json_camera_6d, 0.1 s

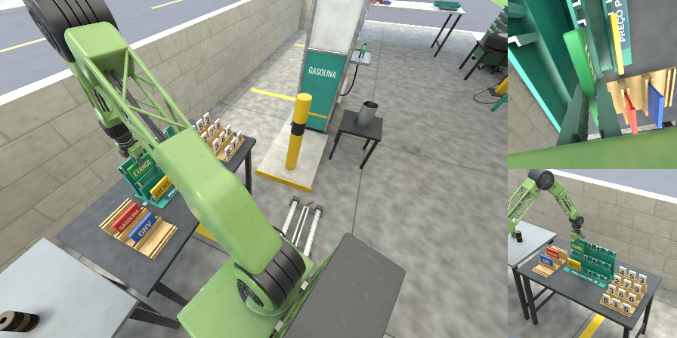R -566 -20 1008, 0 67 75, 90 32 -28, 12. Base. Camera 966, 0 -66 -75
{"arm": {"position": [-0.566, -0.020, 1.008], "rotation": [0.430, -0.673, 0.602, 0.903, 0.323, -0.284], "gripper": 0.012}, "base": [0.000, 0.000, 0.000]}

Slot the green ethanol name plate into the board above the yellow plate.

{"arm": {"position": [-0.564, -0.015, 1.020], "rotation": [0.430, -0.677, 0.598, 0.903, 0.324, -0.283], "gripper": 0.007}, "base": [0.000, 0.000, 0.000]}
